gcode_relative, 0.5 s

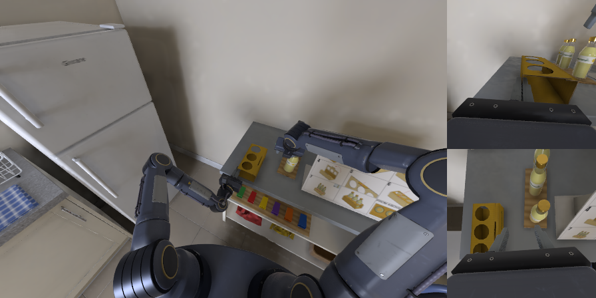R 580 -187 180, 47 -10 -88, -24 -97 -1, 56. L 551 23 39, 95 -30 0, -30 -95 1, 1. Camera 53 14 703, 69 13 -72, 18 -98 0

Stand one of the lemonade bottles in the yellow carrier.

T1 G91 G1 X15.1 Y-58.5 Z15.7 A-1.1 B-2.3 C-0.3 S55.5
T2 G91 G1 X-11.2 Y3.2 Z0.1 A0.0 B0.0 C0.0 S32.4
